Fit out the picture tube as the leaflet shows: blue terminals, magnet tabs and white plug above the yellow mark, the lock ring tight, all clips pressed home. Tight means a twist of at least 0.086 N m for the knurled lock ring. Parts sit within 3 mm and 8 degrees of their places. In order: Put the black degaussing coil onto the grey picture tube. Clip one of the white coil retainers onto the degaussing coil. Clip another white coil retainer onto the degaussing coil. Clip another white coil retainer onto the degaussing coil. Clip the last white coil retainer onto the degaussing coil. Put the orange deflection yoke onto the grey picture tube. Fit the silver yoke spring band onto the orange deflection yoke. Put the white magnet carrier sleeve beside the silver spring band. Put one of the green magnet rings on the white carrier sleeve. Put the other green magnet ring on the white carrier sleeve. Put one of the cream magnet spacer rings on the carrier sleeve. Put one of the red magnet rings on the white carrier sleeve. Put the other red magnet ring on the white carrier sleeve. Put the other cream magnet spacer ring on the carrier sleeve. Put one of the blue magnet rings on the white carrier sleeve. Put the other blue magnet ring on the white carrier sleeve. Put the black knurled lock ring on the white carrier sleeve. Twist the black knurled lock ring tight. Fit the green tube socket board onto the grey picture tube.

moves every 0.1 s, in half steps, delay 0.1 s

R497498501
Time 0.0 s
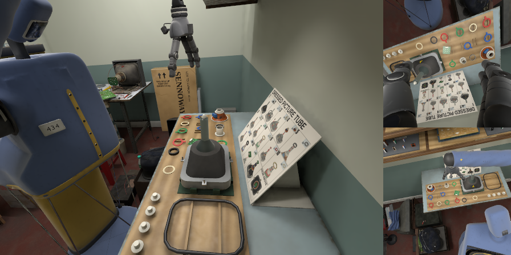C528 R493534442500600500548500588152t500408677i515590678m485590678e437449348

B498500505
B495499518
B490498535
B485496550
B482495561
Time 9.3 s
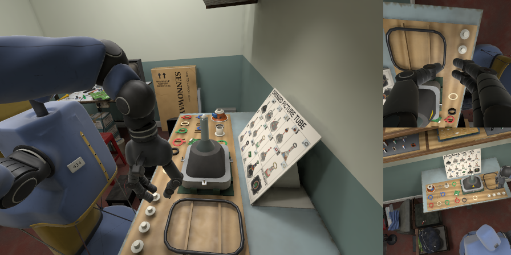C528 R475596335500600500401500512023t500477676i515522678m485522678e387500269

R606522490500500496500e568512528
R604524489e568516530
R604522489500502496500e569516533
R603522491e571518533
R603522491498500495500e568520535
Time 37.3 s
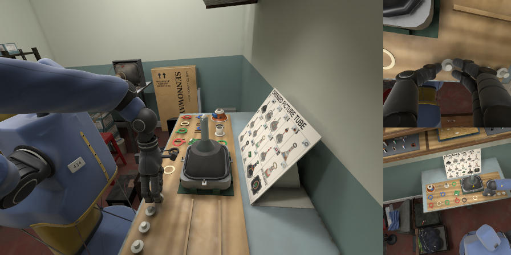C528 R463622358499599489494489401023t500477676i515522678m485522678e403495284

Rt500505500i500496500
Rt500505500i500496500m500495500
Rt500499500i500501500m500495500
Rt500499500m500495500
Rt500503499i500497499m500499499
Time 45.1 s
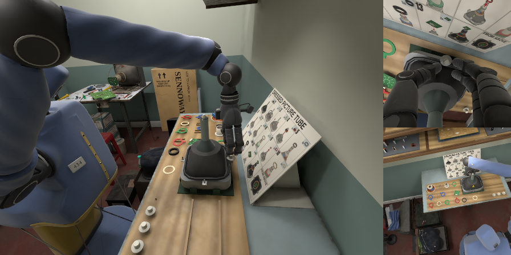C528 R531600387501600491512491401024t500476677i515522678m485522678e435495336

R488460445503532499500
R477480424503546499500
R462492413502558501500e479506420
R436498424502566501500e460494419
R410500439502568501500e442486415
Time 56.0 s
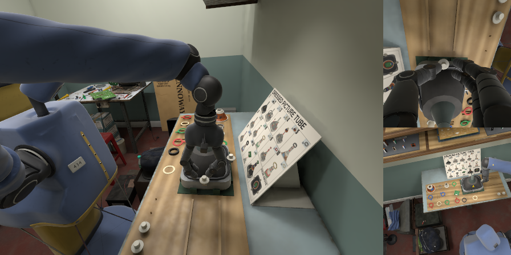C528 R502601358490599500401490512023t500476677i515522678m485522678e417495300

R415504448e436504428
R405506441500502500500e429508421
R401506440499502502500e424514417
R401508440501502503500e424518421
R409514443501502503500e427522425
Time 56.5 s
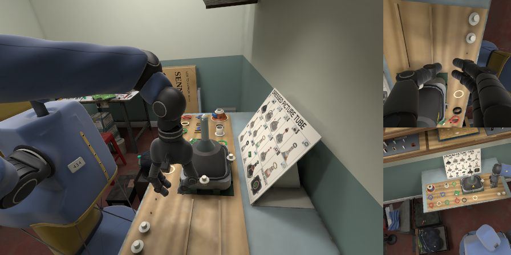C528 R479603343491600501401491514023t500476677i515522678m485522678e399496281

R415520448499502502500e435526432
R429532458499502502500e453532442
R446540467e469534450
R469538481e489526469
R487530495
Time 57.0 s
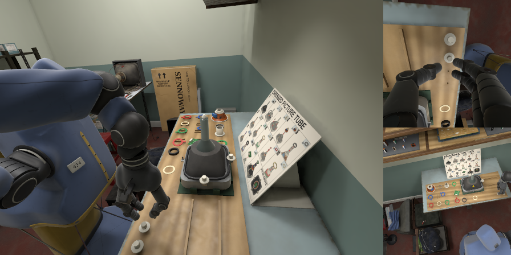C528 R460611331490600502402490516023t500476677i515522678m485522678e383503263

R497514503
R499502502
hold
R497498501
hold
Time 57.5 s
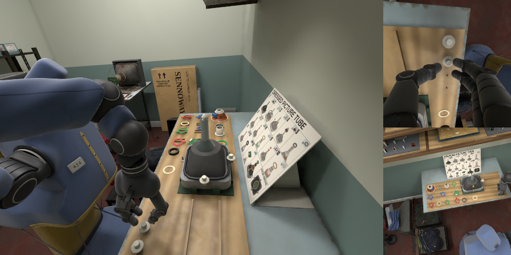C528 R460614331490599502402490516023t500476677i515522678m485522678e384505262

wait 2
R497508503
R497520503
R495528502
R495526502
R495520502
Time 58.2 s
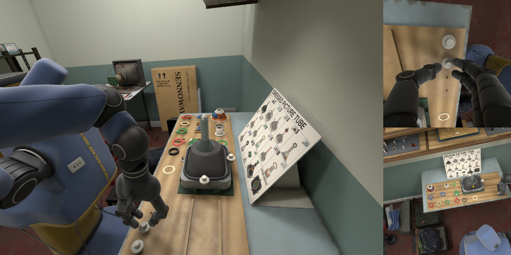C528 R459618331490599502402490516023t500476677i515522678m485522678e385507260

R497512501
R499506502
hold
hold
hold
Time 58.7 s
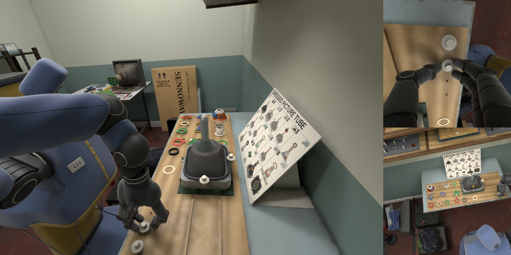C528 R459622331490599502402490516023t500476677i515522678m485522678e386509259

Rt500505500i500494500m500495500
R497496501
Rt500505500i500494500m500495500
Rt500499500i500498500m500495500
Ri500499499m500495500
Rt500505498i500495498m500497499
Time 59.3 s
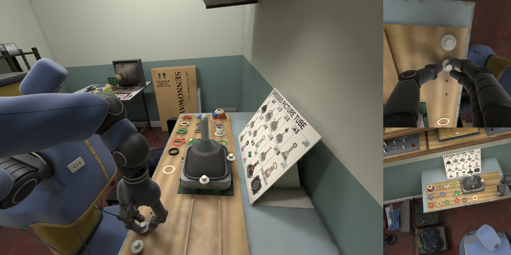C528 R459622331490599502402490516016t500479677i515518679m485517679e386509259

Rt500510497i500493498m500496498
Ri500493498
Rt500507498m500496498
Rt500505498
Rm500496498
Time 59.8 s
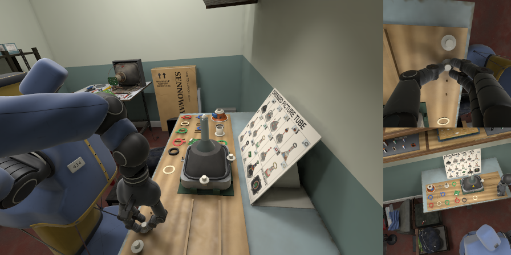C528 R459622331490599502402490516010t500483676i515517678m485515678e386509259

Rt500506498i500493497
Rt500507498i500492497m500495498
Rm500494498
Rt500507497
R499490502
R501474503e491488507
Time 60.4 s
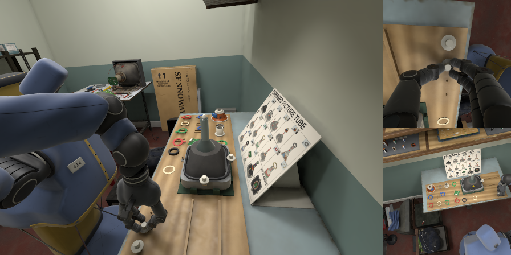C528 R459622331490599502402490516009t500484676i515517678m485515678e386509259

R503454508e486478514
R505440515e488474519
R507438535e499470528
R509444562e516468541
R510452586e531466552
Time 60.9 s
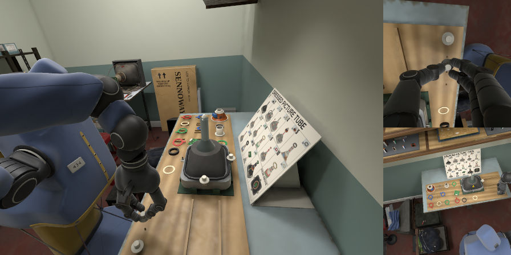C528 R460611334490599502402490516008t500485675i515516678m485514678e384503264

R509458605e541466558
R509458614e545468564
R510460617e544472566
R511462615502498501500e546474567
R513462616e545476568
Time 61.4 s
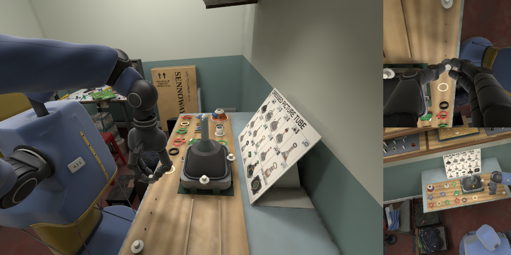C528 R463599361490599501402490516007t500485675i515516678m485514678e394493281

R519462616e546478573
R526464615e548482578
R536466612e550484583
R546470608503498499500
R560474601
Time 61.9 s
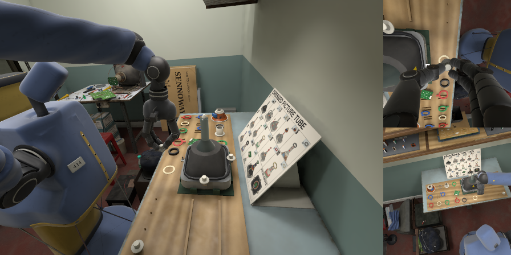C528 R470590390489599501402489515007t500485675i515516678m485514678e406485304

R574480593
R588488582
R600496567500498500500e551506601
R603504553e549512596
R602510546e550520588
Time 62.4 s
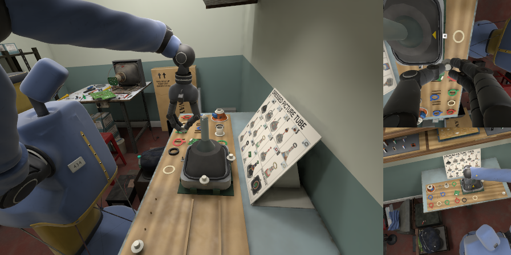C528 R491586413489599501402489513007t500485675i515516678m485514678e420485331

R592520538502500496500e551528571
R576532531
R551536519
R525534508
R507522503
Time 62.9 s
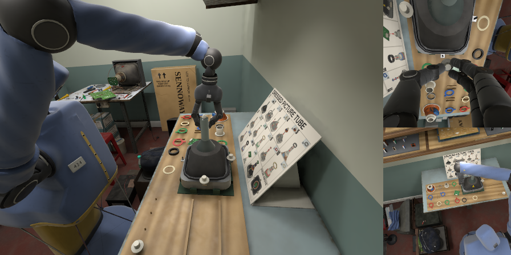C528 R512593422489599501401489513007t500485675i515516678m485514678e432491349

R499508502
hold
hold
hold
hold
R498512499
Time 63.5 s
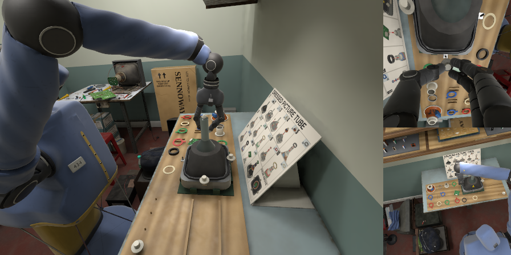C528 R513596422490599501401490513007t500485675i515516678m485514678e434492348

R497524497
R498532495498500499500
R498532495
R496528498
R497522501
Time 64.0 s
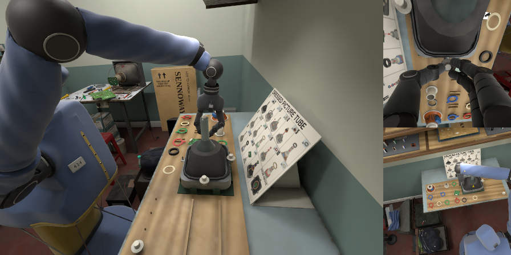C528 R513602421490600501401490513007t500485675i515516678m485514678e436495346

R499520502
R499520502
R499518502
R499512502
R499506502
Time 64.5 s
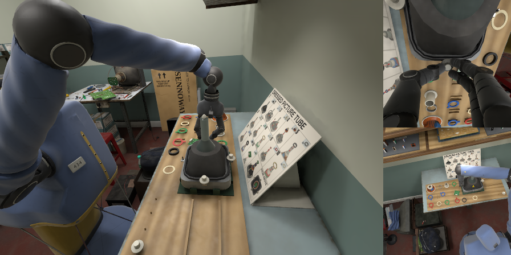C528 R513608421490600501401490513007t500485675i515516678m485514678e439498344

R499506502
hold
hold
R499500502
R499494502
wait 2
Rt500504499i500493497m500496498
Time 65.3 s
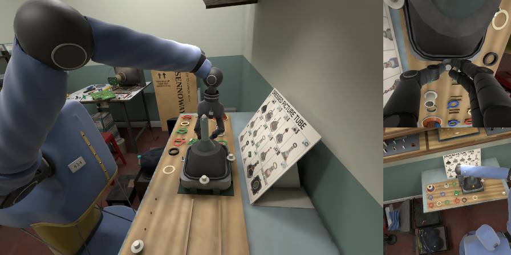C528 R513608421490599501401490513007t500486674i515517678m485514678e439498344

R499496502t500499500i500498498m500500499
Rt500493502i500503500m500505500
Rt500491502i500505500m500507501
Rt500491502i500505500
Rt500496501i500503500
R497496501m500502500
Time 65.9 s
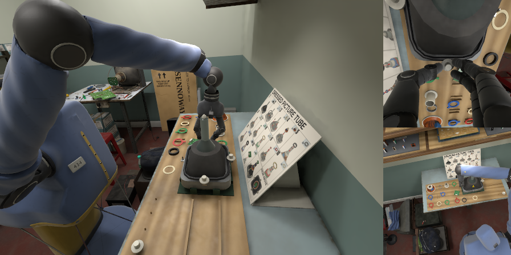C528 R513608421490600501401490513020t500478676i515521678m485520678e439498344

R497482501
R497462503e484482517
R493444501
R484436496500502500500
R467444486500510500500
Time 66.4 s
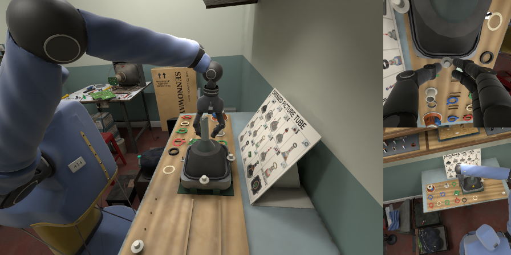C528 R513601421490600501401490513023t500476677i515522678m485522678e436494346

R447458476498516499500
R422474464498524499500
R402484453498528499500e463492400
R393490445500532500500e460498388
R392494442500534500500e458506387
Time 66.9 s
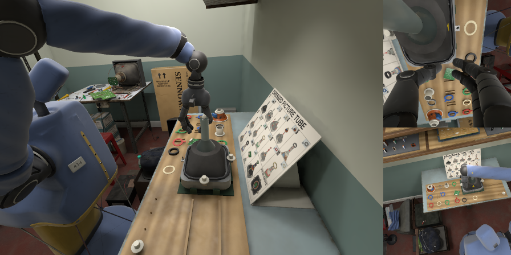C528 R497592413492600502405492529023t500476677i515522678m485522678e426489329

R401500431499536502500e456514387
R412504418499536502500e454520386
R427508405499536502500e450526384
R436514398499538502500e448530385
R449520393499538502500e446536389
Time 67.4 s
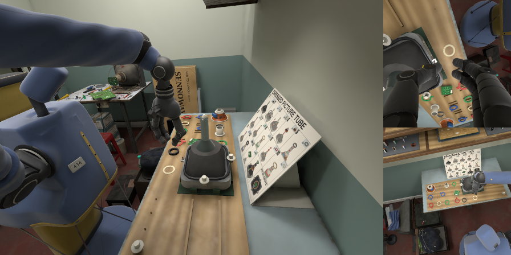C528 R473592393494600504419493558023t500477677i515522678m485522678e412493298

R459522390499536502500e444540395
R467524387499534502500e443542401
R474524385499534502500e441544407
R478526385499534502500e442548411
R483526385499534502500e441552417
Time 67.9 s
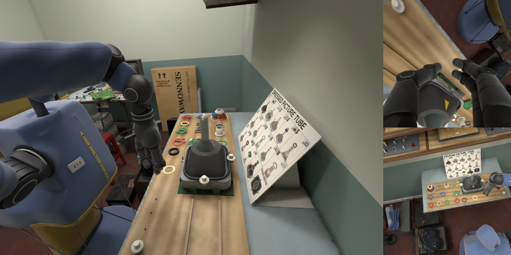C528 R463599363496600507442492581023t500477677i515522678m485522678e397503270

R485526384499534502500e440554421
R487526384499532502500e438556425
R486526386499532502500e438558431
R485528390497532501500e437556437
R488530404497528501500e438534457
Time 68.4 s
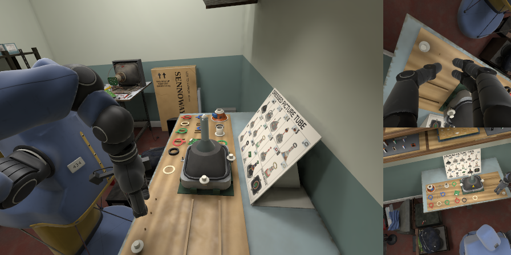C528 R458606333497599510468489594023t500477677i515522678m485522678e380518250

R489528426497520501500e449520471
R494524456497512501500e473514482
R497520481498506499500
R500512496
hold
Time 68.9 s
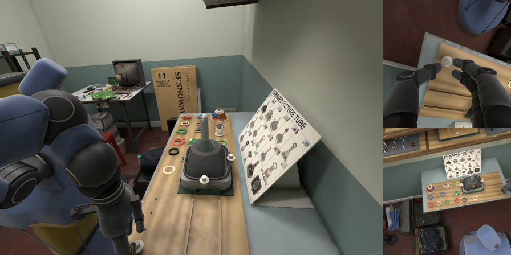C528 R456614316498599511484489598023t500477677i515522678m485522678e369524242

hold
hold
hold
R499508502
R501520503
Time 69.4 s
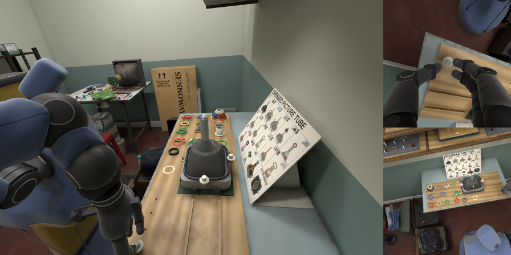C528 R456615315499599510484489598023t500477677i515522678m485522678e369525242

R500526504
R500526504
R498520504
R498512504
R498504504
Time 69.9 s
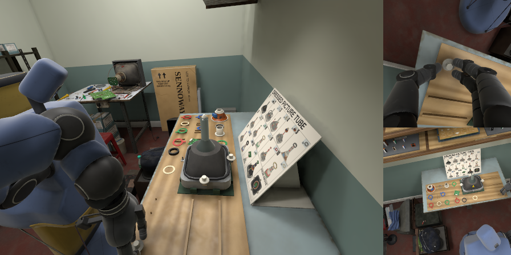C528 R457621316498599510484489598023t500477677i515522678m485522678e372528240

hold
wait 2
Rt500506500i500495500m500494500
hold
Rt500506500i500495500m500494500
Rt500501500i500499500m500494500
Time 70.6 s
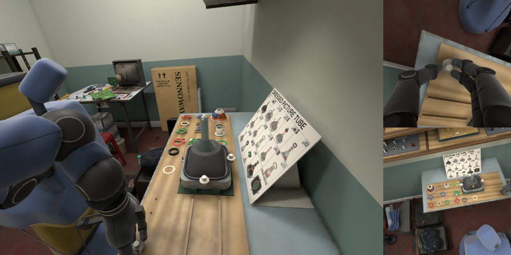C528 R457622316498599510484489598016t500480677i515519678m485518678e372528240

Rm500494499
Rt500503499i500497499m500499499
Rt500507497i500495498m500497498
Rt500511496i500492497m500494497
Rt500511496i500491497m500493497
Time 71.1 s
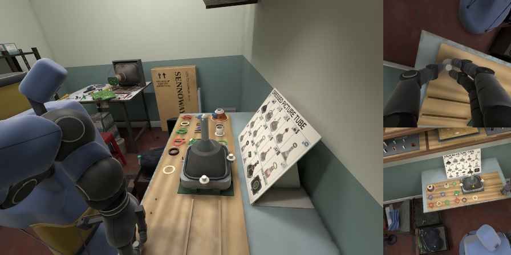C528 R457622316498599510484489598011t500483677i515518679m485515678e372528240

hold
R497498501
hold
hold
hold
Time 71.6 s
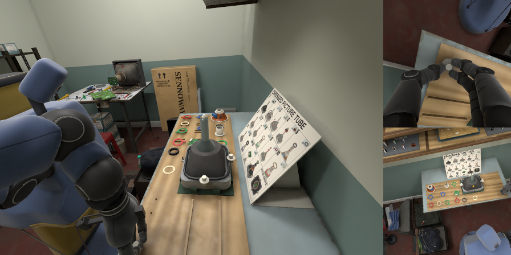C528 R457622316499599510484489598008t500486676i515519679m485515678e372528240

R497482501e494490504
R499462502
R501444507
R508440518
R517446544
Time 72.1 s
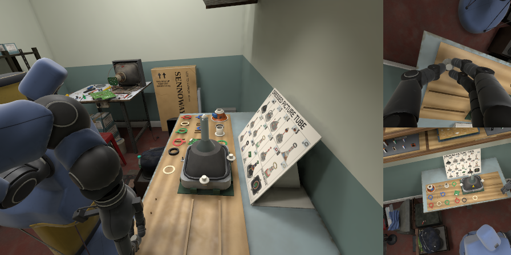C528 R457614317499599511484489598008t500486676i515519679m485515678e370525242

R528458570e542454545
R535468592e559450557
R538472607500502500500e568454561
R540476614500502500500e574460563
R541476616e573466565
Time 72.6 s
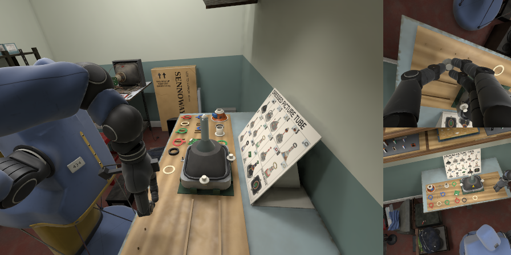C528 R466605338498600509485490598008t500486676i515519679m485515678e382512255

R541476616e570470566
R540476614e569472569
R542476614e568476571
R542476614503502499500e566480575
R540476614e564482576
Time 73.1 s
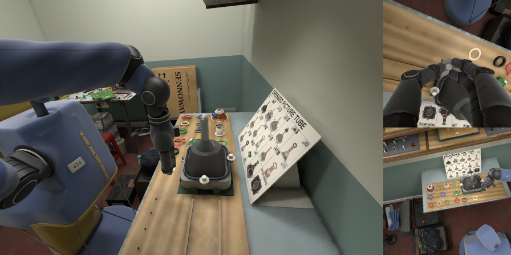C528 R477599368498600509485491598008t500486676i515519679m485515678e402502276

R537476608e559484576
R533480594e549490566
R526490573e540496549
R516500545
R506508522
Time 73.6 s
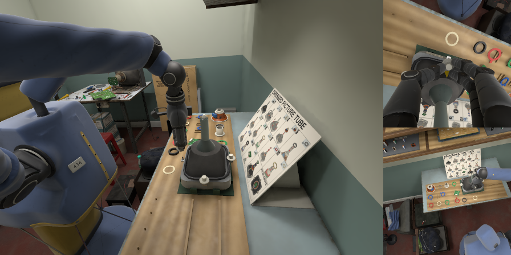C528 R486595392498600509486490599008t500486676i515519679m485515678e416496296

R501506507
hold
hold
hold
hold
R496514500
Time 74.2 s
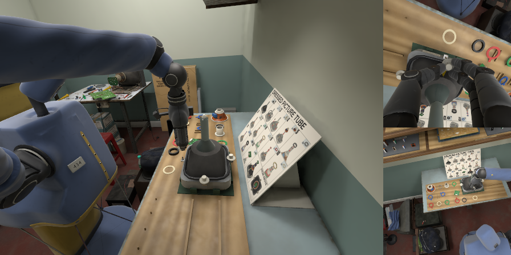C528 R487596393498599510486490598008t500486676i515519679m485515678e418497297

R494530500502500501500
R494536500
R496532498
R497528501
R498526504e510512496
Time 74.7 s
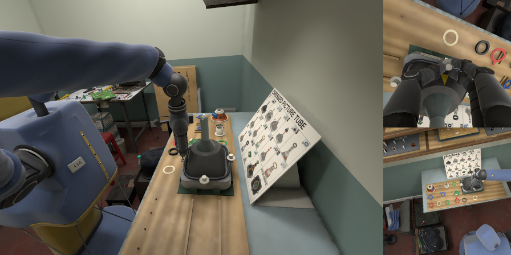C528 R486604392498599511486489598008t500486676i515519679m485515678e421501294

R498522504
R497516503
R497508501
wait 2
R499500502
R499496502
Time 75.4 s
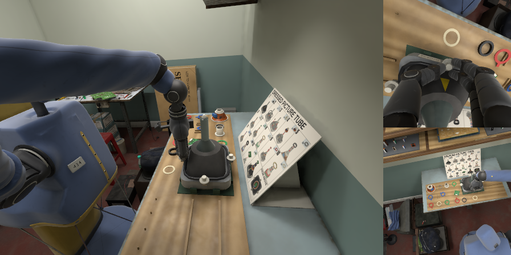C528 R486608393498599511486489598008t500486675i515519679m485515678e423503294

R499494502
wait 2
R499496502t500505498i500492497m500494498
Rt500500499i500496498m500499499
Rt500493501i500501499m500505500
R497494501t500491501i500503499m500507500
R497484501t500491501
R497472503t500496500
